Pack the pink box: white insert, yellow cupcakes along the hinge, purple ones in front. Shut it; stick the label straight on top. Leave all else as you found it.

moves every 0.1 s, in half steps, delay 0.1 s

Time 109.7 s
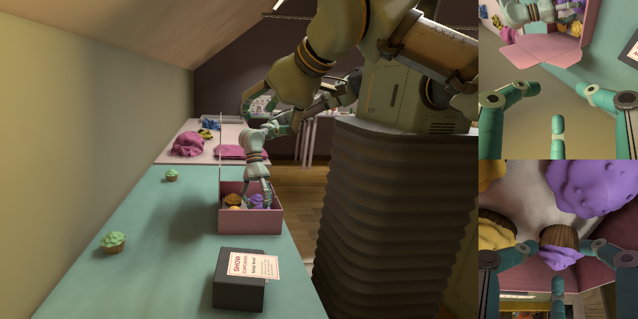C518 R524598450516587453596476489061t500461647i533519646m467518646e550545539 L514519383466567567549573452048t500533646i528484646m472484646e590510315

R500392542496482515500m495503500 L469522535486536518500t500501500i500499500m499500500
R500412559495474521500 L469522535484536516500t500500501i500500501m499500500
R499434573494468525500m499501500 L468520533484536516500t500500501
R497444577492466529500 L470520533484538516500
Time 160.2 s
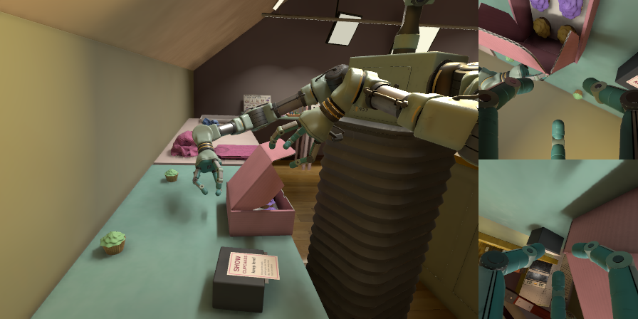C518 R483591448527561426596489525040t500472647i524514646m476514647e523542534 L535545425444577531551561440070t500543647i537478647m462478646e596512344

R504500499 L481454632487518468500
L481460632489516465500
L483472634489514465500
L487482629491512465500
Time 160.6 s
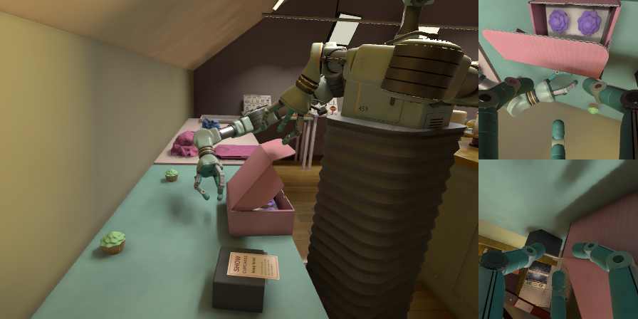C518 R484593447527561426596488525040t500472647i524514646m476514647e524543533 L531536451467590527554542427070t500543647i537478647m462478646e571488372

L498504607492510473500e449488619
L505522578495508481500e466512586
L510522543499504490500e482520545
Le493512519
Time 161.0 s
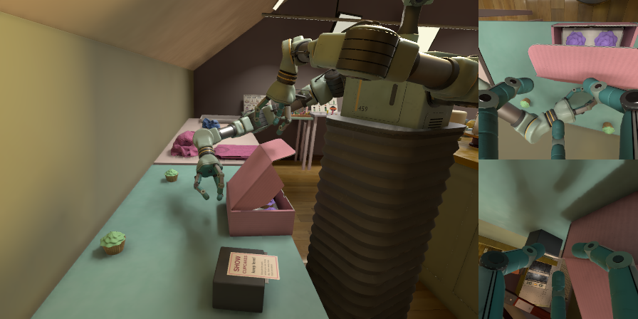C518 R484593447527561426596488525040t500472647i524514646m476514647e524543533 L530537469483595524555530422070t500543647i537478647m462478646e564486388

L506500501
L504498497500500500500
hold
hold
